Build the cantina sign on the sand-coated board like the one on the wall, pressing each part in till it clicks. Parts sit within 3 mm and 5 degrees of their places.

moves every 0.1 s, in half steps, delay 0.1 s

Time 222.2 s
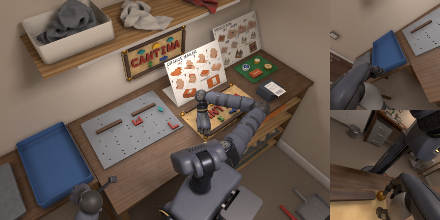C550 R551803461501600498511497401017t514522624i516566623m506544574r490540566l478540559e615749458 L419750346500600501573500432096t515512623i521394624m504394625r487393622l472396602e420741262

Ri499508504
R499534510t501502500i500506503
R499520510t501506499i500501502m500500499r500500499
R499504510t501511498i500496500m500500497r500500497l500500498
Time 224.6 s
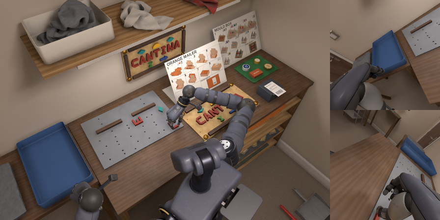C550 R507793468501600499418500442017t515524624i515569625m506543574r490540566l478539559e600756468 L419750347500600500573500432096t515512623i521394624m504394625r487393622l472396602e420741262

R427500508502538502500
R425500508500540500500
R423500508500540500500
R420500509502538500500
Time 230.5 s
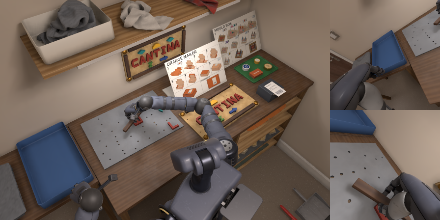C550 R449793479500600500412500548007t515532624i515563625m507545563r490542556l478541551e549762476 L419750347500600500573500432096t515512623i521394624m504394625r487393622l472396602e420741262

R607502500500460498500e615496501
R605500499500460498500e607490494
R604500501498460500500
R604500501498462500500
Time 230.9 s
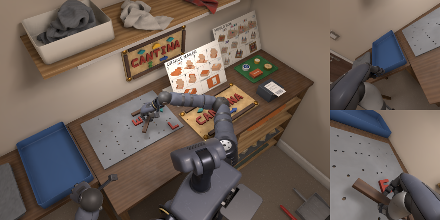C550 R471793479501600501402501520007t515532624i515563625m507545563r490543556l478542551e573761476 L419750348500600500573500432096t515512623i521394624m504394625r487393622l472396602e420741262

R606500502498462500500
R607500500498460498500
R605500499498460498500
R605500499498462498500
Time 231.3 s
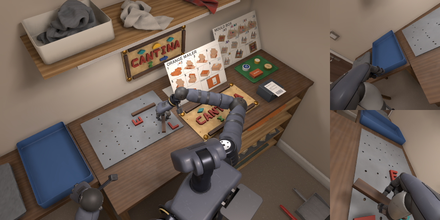C550 R494793479501600500400501492007t515532624i515563625m507545563r490543556l478542551e594758471 L419750348500600500573500432096t515512623i521394624m504394625r487393622l472396602e420741262

R604500501498462500500
R604500501498460500500
R604502501498460500500
R604506501500462498500
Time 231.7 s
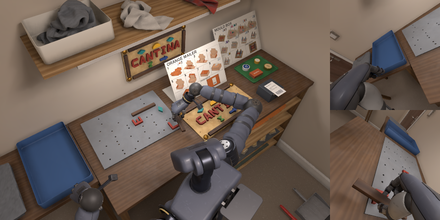C550 R516793479501600500407501464007t515532624i515563625m507545563r490543556l478542551e610752462 L419750347500600500573500432096t515512623i521394624m504394625r487393622l472396602e420741262

R588518502500468498500
R560532501498478498500
R532532502498488500500
R512518501
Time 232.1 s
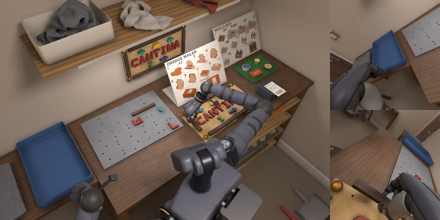C550 R534797479501600501418501443007t515532624i515563625m507545563r490543556l478542551e618746455 L419750347500600500573500432096t515512623i521394624m504394625r487393622l472396602e420741262

hold
R500500498500500498500
hold
R500500500
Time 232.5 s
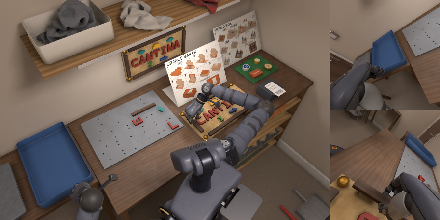C550 R536799479501600500419501442007t515532624i515563625m507545563r490543556l478542551e619746454 L419750347500600500573500432096t515512623i521394624m504394625r487393622l472396602e420741262

R504504500
R508512501500500502500
R508516501
R504518500
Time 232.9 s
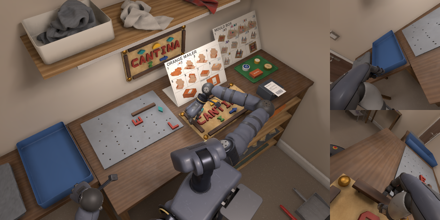C550 R537800479501600500419501442007t515532624i515563625m507545563r490543556l478542551e619746454 L419750347500600500573500432096t515512623i521394624m504394625r487393622l472396602e420741262

R498514502
R496512502
R496508500
R500506500
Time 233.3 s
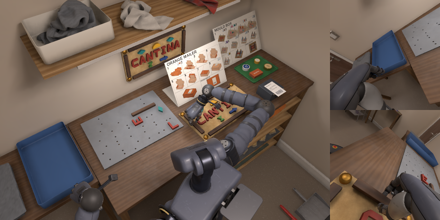C550 R537803479501600500419501442007t515532624i515563625m507545563r490543556l478542551e619746454 L419750348500600500573500432096t515512623i521394624m504394625r487393622l472396602e420741262

R500506500
R500508500
R500506500
hold
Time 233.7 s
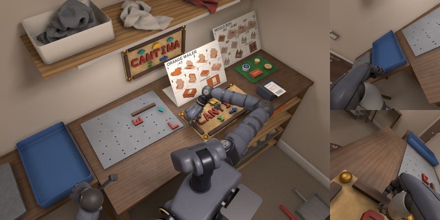C550 R536805479501600500419501442007t515532624i515563625m507545563r490543556l478542551e619746454 L419750347500600500573500432096t515512623i521394624m504394625r487393622l472396602e420741262

hold
Rt501510497i502491497
R500498500t501500500i500499500
Rt500498500i500501500
R500494500t500497500i500502500
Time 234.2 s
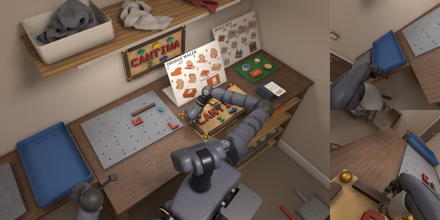C550 R536805479501600500419501442008t515532624i515564625m507545563r490543556l478542551e619746454 L419750347500600500573500432096t515512623i521394624m504394625r487393622l472396602e420741262

R500484500505500494500t500498500i500503500
R498476498507500489500
R500476500509498487500t500499500
R504480502510500485500t500497500i500499500m500499505r500498504l501498503
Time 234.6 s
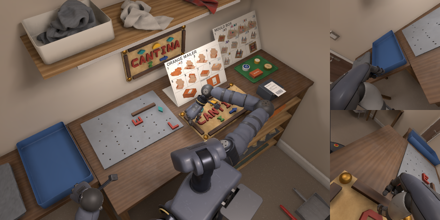C550 R537802479505600503419506442012t515529624i515567625m507545563r490543556l478542551e619746455 L419750347500600500573500432096t515512623i521394624m504394625r487393622l472396602e420741262

R513488509510500485500i499500500m500498507r500499503l500499503
R521498514509500487500i500501500m500498507r500498507l500499504
R517506512507500493500i500501500m500498504r500500504l500499502
R508512505m499500502r500500504l501498504
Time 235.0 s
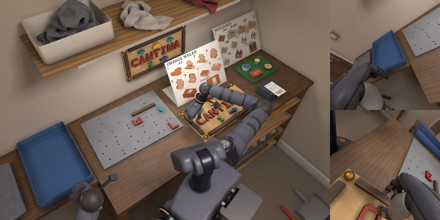C550 R539800481515598510420518442014t515526624i515568625m507543569r490541560l478541554e618747455 L419750347500600500573500432096t515512623i521394624m504394625r487393622l472396602e420741262

R502516500m499500502r500500502
R500520500r500500502l501499503
R502528500m500501502l500500502
R504532502r500499501
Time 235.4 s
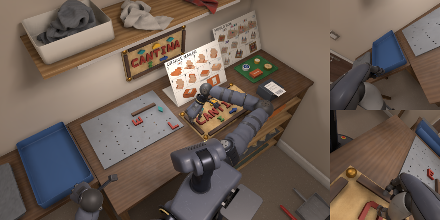C550 R540801482515598512420519443013t515526624i515566624m506542572r490541564l479539558e618746455 L419750347500600500573500432096t515512623i521394624m504394625r487393622l472396602e420741262

R508532505i499505502r500499501
R510530505i499508503m500501501
Ri498511504
Ri498513504
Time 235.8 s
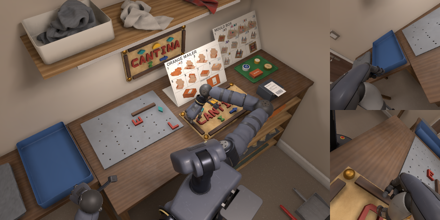C550 R539802481514598511420518443011t515526624i516560622m506543573r490540565l479539559e618746455 L419750347500600500573500432096t515512623i521394624m504394625r487393622l472396602e420741262

Ri498516505
Ri498518505
Ri497520505
Ri497522504
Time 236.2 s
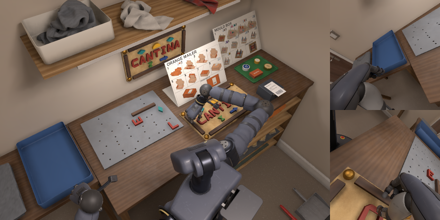C550 R539802481514598511420518443010t515526624i516559623m506543574r490540565l479539559e618746455 L419750347500600500573500432096t515512623i521394624m504394625r487393622l472396602e420741262

Ri497523504
R506528505t500497500i497528503
R506516505i497530503
R506504505i497531502
R502492502i498530501
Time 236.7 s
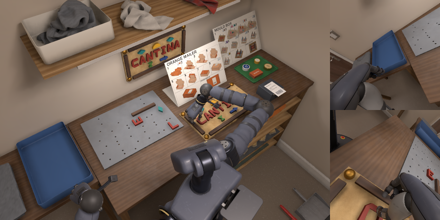C550 R540801481515598511420519443014t515524624i516563625m506544574r490540565l479539559e618746455 L419750347500600500573500432096t515512623i521394624m504394625r487393622l472396602e420741262

R494480499i498528499
R483468504500504500500i499513499
R470464515500510502500i501486500
R444474532497518506500i501479500
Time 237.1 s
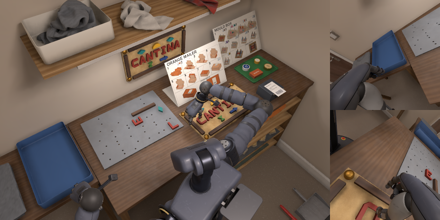C550 R539797482516598511420519444030t515523624i513593626m506544574r490540565l479539559e618747456 L419750348500600500573500432096t515512623i521394624m504394625r487393622l472396602e420741262

R423486544497524508500i501482499
R410494548497526508500e434534547
R408498548497526510500e433528541
R408500548499526510500i500498500e432524537
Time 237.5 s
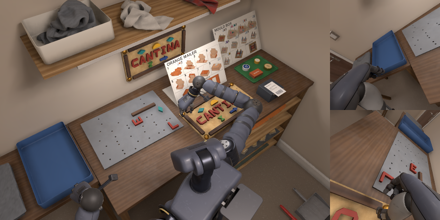C550 R524793491513599506411514457020t515523624i515572625m506543574r490540565l479539559e607754464 L419749348500600500573500432096t515512623i521394624m504394625r487393622l472396602e420741262

R410500548499528510500
R410500550497528510500
R410502550497528510500
R412508549499528510500
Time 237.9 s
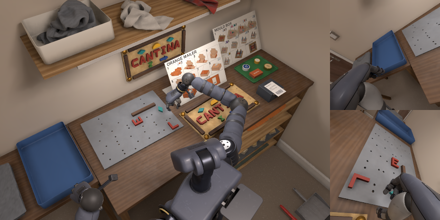C550 R505793501507600502403507475019t515523624i515571625m506543574r490540565l479539559e591759472 L419750347500600500573500432096t515512623i521394624m504394625r487393622l472396602e420741262

R421516544499524510500
R446528530499516506500
R470532517502510504500
R489520507
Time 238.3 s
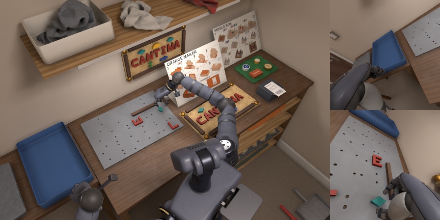C550 R488796510501600499400501492019t515523624i515571625m506543574r490540565l479539559e577763475 L419750347500600500573500432096t515512623i521394624m504394625r487393622l472396602e420741262

hold
hold
hold
R500512502
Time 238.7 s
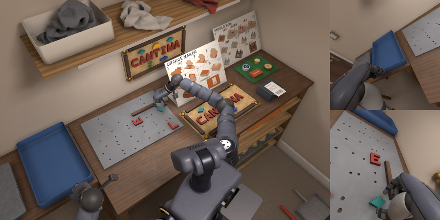C550 R486799511500600500400500494019t515523624i515571625m506543574r490540565l479539559e577764475 L419750347500600500573500432096t515512623i521394624m504394625r487393622l472396602e420741262

R500522504500498500500
R498528504
R498526502e500502500
R500520500
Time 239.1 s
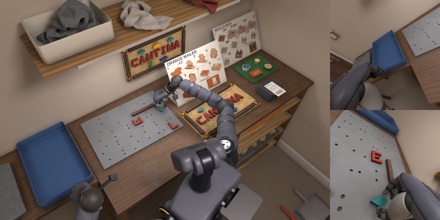C550 R486802511500600500400500493019t515523624i515571625m506543574r490540565l479539559e576765475 L419750348500600500573500432096t515512623i521394624m504394625r487393622l472396602e420741262

R502512500
R500508498
hold
R500500500
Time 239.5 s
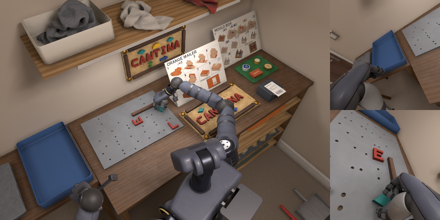C550 R486806511500600500400500493019t515523624i515571625m506543574r490540565l479539559e577766475 L419750347500600500573500432096t515512623i521394624m504394625r487393622l472396602e420741262

hold
Rt500503500i500496500
Rt500504500i500495500
Rt500504500i500495500
Rt500504500i500495500
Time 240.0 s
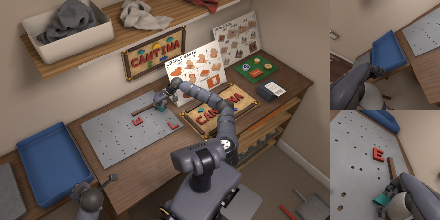C550 R486806511500600500400500493015t515526624i515568625m506543574r490540565l479539559e577766475 L419750347500600500573500432096t515512623i521394624m504394625r487393622l472396602e420741262

Rt500504500i500495500
Rt500501500i500498500
Rt500506498i501493498m500500499l500500499
Rt501512497i502487496m500500497r500500497l501500497
Rt501516496i502485495
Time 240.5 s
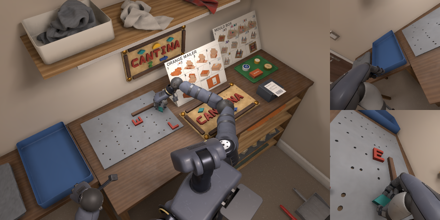C550 R486806511500600500400500493012t515527624i515565626m506543573r490540565l478539559e577766475 L419750347500600500573500432096t515512623i521394624m504394625r487393622l472396602e420741262

R500492500m500500497r500500497
R500480500t501516495i502485495m500500497r500500497l501501498
R504464500500502500500m500500497l501501498
R510450499500504500500m500500497r500500497l500500498
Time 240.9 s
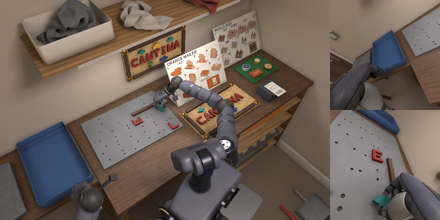C550 R486803511500600500400500493010t515528624i515564625m506544569r490540561l479540556e577765475 L419750348500600500573500432096t515512623i521394624m504394625r487393622l472396602e420741262

R530432499500512500500m500500497r500500497l500500498
R554424500500522500500
R574432504500530500500t502516496m500500497r500501498l500501498
R586448505500534500500
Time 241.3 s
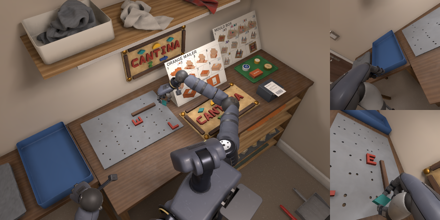C550 R494789511500600500400500505010t515528624i515564625m507544566r491540559l479540553e583760474 L419750347500600500573500432096t515512623i521394624m504394625r487393622l472396602e420741262

R590460508500536498500
R589468510500536498500m500501498r499501499l500501499
R587478514500536500500
R589486516500536500500
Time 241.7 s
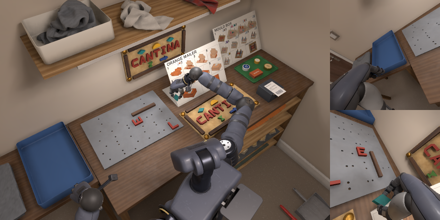C550 R514780513500600501405500532011t515528624i515564625m507544563r490541557l479541552e600754468 L419750348500600500573500432096t515512623i521394624m504394625r487393622l472396602e420741262

R591492518498536498500r500501499
R590496520498536498500
R588504522500536500500
R588508524500536500500
